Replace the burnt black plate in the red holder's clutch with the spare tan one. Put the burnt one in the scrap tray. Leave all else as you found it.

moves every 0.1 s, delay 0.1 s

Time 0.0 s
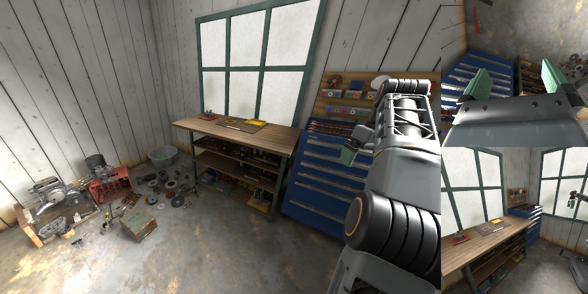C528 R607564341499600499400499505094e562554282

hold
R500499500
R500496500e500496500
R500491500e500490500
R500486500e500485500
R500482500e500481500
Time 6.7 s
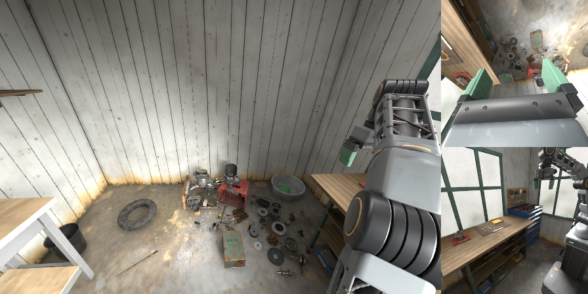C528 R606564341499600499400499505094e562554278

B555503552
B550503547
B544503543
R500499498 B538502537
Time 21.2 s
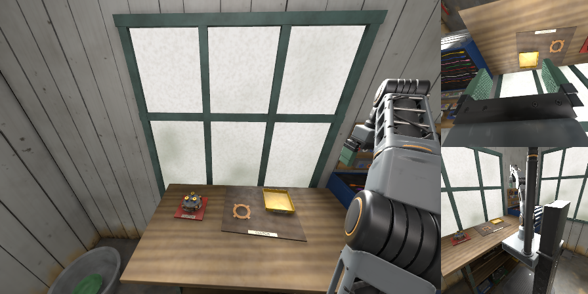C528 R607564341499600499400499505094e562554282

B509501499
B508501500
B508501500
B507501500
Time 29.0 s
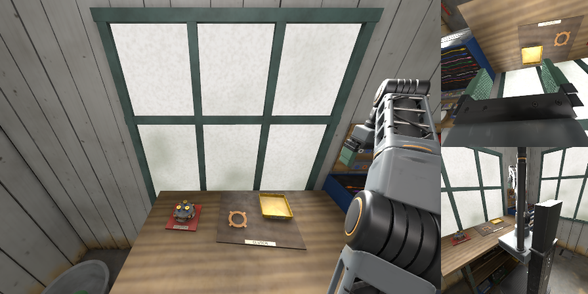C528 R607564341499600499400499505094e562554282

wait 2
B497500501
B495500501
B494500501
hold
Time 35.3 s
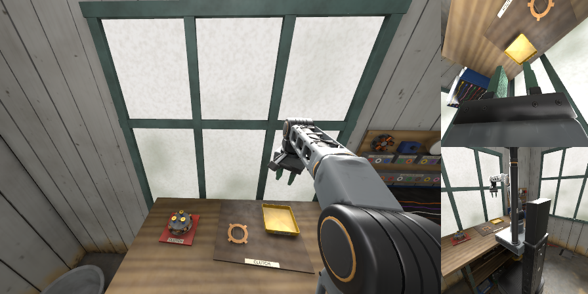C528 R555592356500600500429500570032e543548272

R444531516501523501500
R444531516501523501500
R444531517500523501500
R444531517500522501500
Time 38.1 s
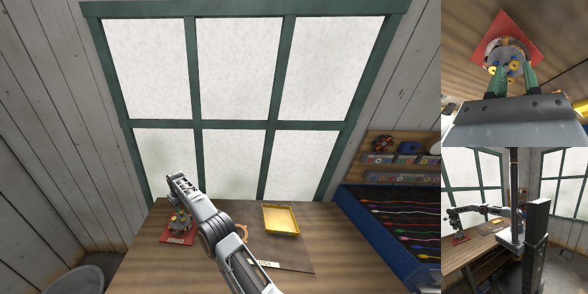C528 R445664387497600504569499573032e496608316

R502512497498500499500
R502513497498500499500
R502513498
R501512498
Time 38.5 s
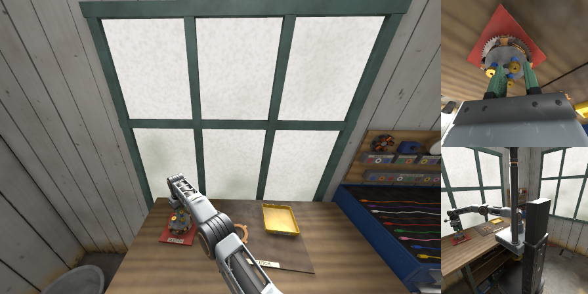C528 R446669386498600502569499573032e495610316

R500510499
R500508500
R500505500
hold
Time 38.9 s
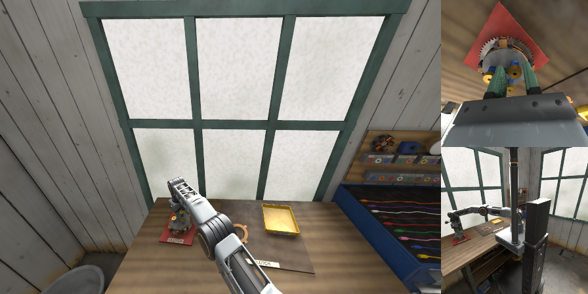C528 R446673386499600502569499573032e495611316

hold
R500500500
R500500500499500500468
hold
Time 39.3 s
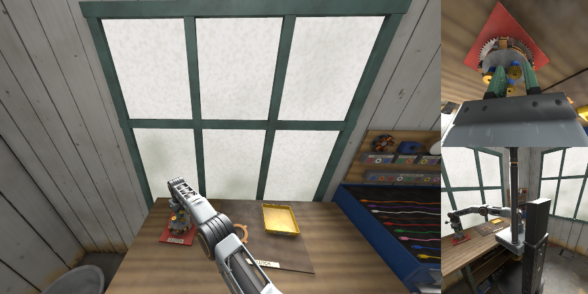C528 R446673386499600502569500573032e495611316

hold
hold
hold
hold
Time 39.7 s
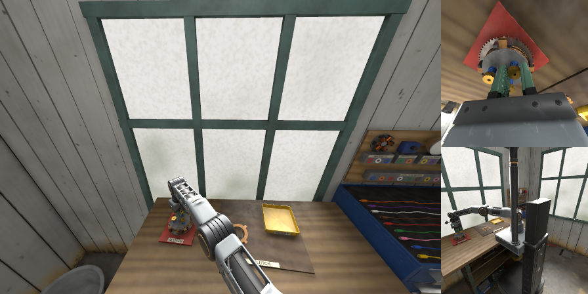C528 R446673386498600501569500573023e495612316

hold
hold
R500501499500486499500
R500501499501471499500
R500501500501456499500
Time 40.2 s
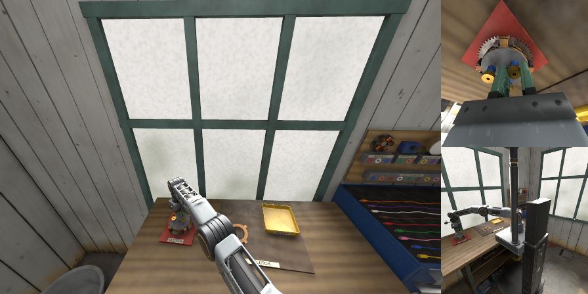C528 R446673386499600501560499580022e495612316

R499500500501446499500
R499500500501441498500
R499500499501441498500
R500500499501441499500
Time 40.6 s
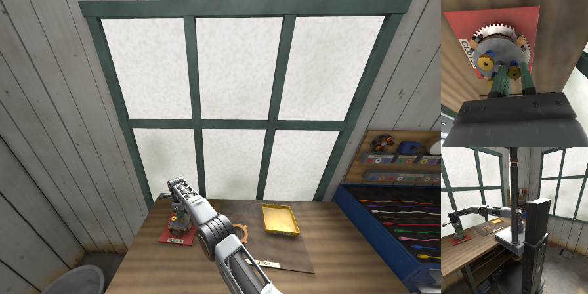C528 R446673386499600502489498599022e495612316

R500500499501441499500
R500500499501441498500
R500500499501442498500
R500500498501441499500
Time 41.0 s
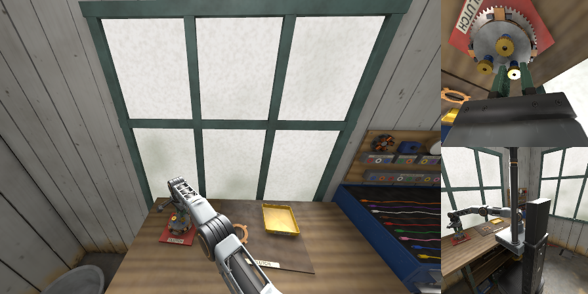C528 R446673386499600502413498549022e495612316

R500500498501441499500
R500500498500442498500
R500500498500442498500
R500500498500442498500
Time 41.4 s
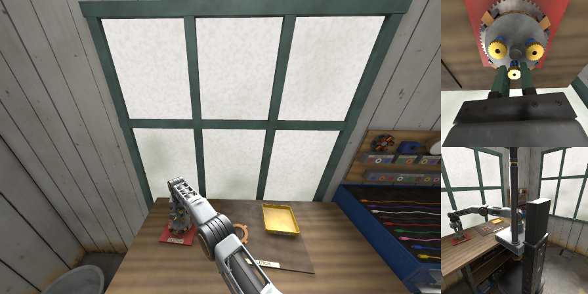C528 R446673386499600502402499478022e495612316

R501500498501442498500
R501500499501442498500
R501500499501442498500
R501500499501442498500
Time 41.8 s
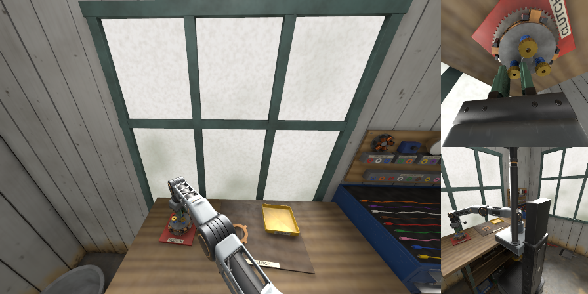C528 R446673386498600501451500413022e495612316

R501500499502442498500
R501500499502442498500
R501500499502442498500
R501500499502442498500
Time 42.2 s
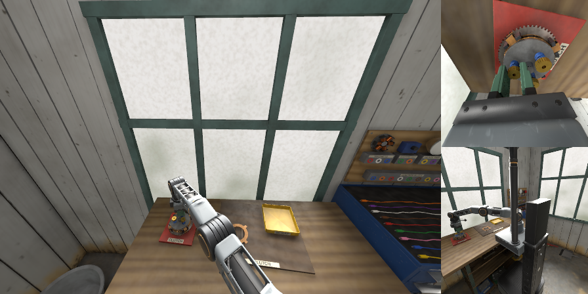C528 R446673386498600501531501405022e496612316

R501500499502442498500
R501500500502442499500
R500500500501442499500
R500500500501442499500
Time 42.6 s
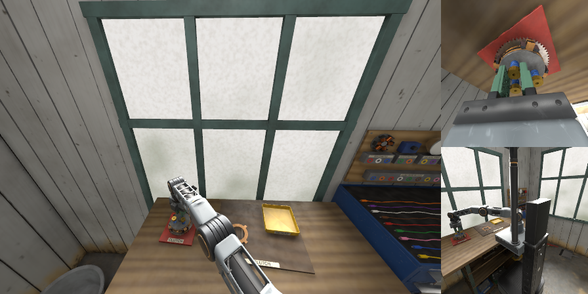C528 R446673386499600501591502459022e495612316

R500500500501443499500
R500500500501453499500
R500500500501465499500
R500500500501481499500
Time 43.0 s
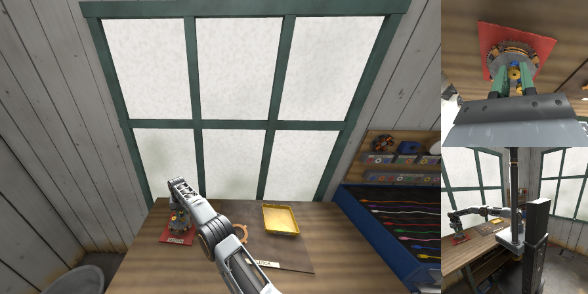C528 R446673386498600501595501531022e495612317

hold
R500500500500499500500
hold
hold
R500500500500500500510
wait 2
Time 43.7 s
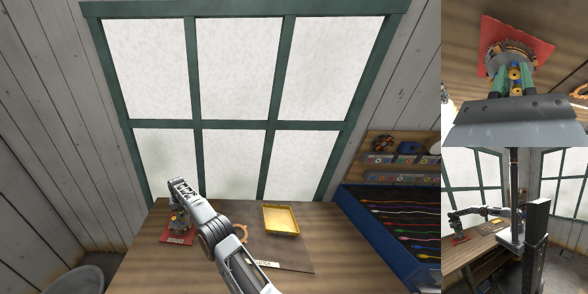C528 R446673386499600501591501542022e495612317

hold
hold
hold
R500500500500502500500
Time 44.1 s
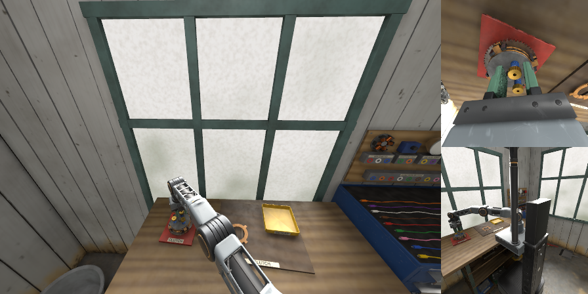C528 R446673386499600501591501542032e495612317

R500500500500514500500
R500500500500528501500
R500500500499542501500
R501499500499552501500
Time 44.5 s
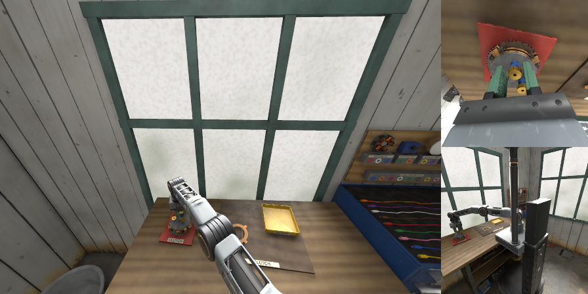C528 R446673386499600502600501506032e495612317

R501500500499557501500
R500499500500558501500
R500500500499558501500
R500500500499558502500
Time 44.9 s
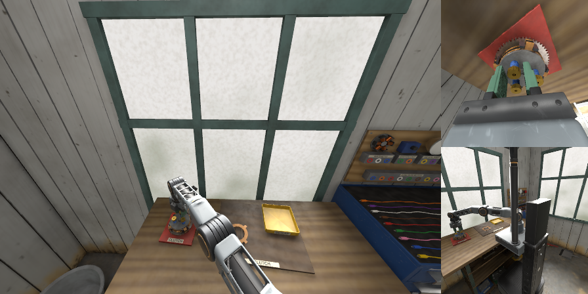C528 R446673386499600502579502439032e495612316

R501500500499558502500
R500499500499557501500
R500500500499558501500
R500501500499558501500
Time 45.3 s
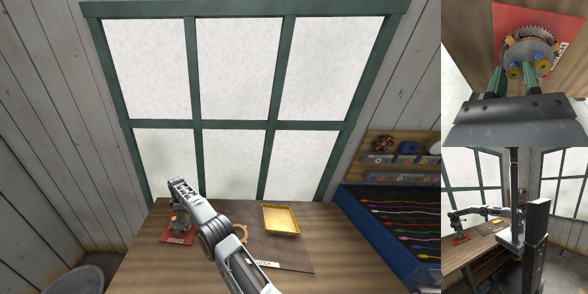C528 R446673386499600502508502400032e495612317

R500500500499558502500
R500500500499558502500
R500500500499558501500
R500500500499558501500
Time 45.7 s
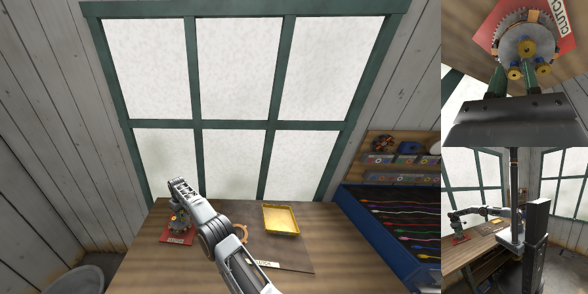C528 R446673386499600502424500435032e495612317

R500500500499557501500
R500499500499557502500
R501500499499558502500
R501500500499558501500
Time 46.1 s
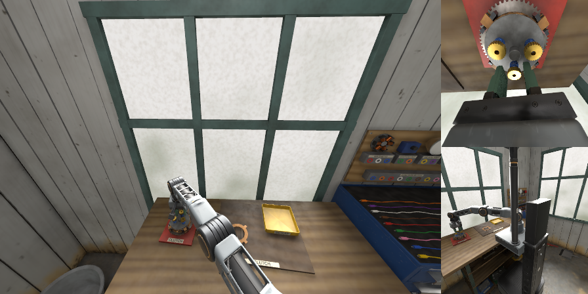C528 R446673386498600502400498502032e495612316

R500500500499558501500
R500500500499558501500
R500499500500558501500
R500500500499558501500
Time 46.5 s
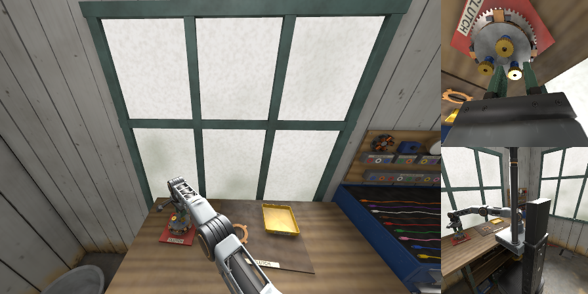C528 R446673386499600502435498576032e495612317

R500500500499558502500
R500500500499558502500
R500499500500558501500
R500500500499556501500
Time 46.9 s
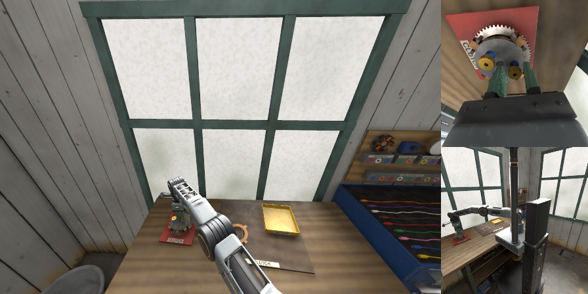C528 R446673386499600502513499599032e495612317

R500500500499546501500
R501500500500534501500
R500500500500519501500
R500500500500507500500
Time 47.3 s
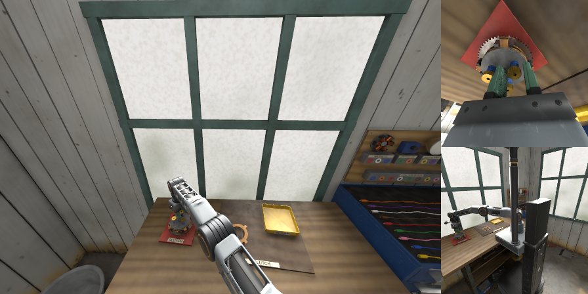C528 R446673386499600502567499574032e495612316

hold
R500500500500500500500
R500499500500500500468
hold
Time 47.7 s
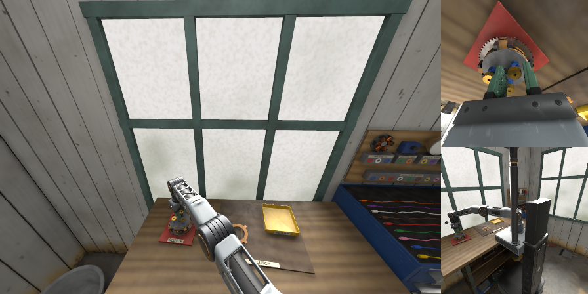C528 R446673386499600502569499573032e495612317

hold
hold
hold
hold
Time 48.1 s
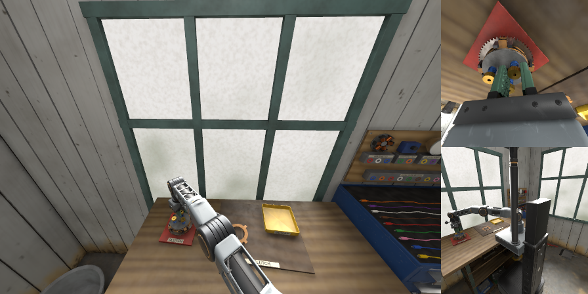C528 R446673386499600502569499573023e495612316

R500500500500498500500
R500500500500486500500
R500500500500472500500
R500500500501458499500
